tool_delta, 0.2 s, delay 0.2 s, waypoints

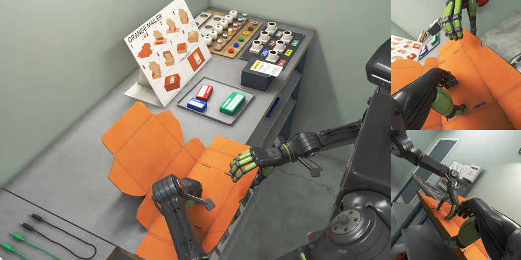R 142 909 776, -65 73 -22, -69 -69 -22, 63, tips 16 5 125, 21 83 126, 4 84 125, -12 84 122, -27 86 109. L -14 960 717, -1 100 1, -39 1 -92, 56, tips 15 -11 124, 21 -82 126, 4 -83 125, -12 -83 122, -28 -85 109. Base. Camera 1797, 0 67 74, 100 0 0

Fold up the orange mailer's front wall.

R459541513500499501483t498509499i500500500m500500500r500500500l500499500 L502502512498501500499t500498500i500497500m500498500r500500500 B501500500
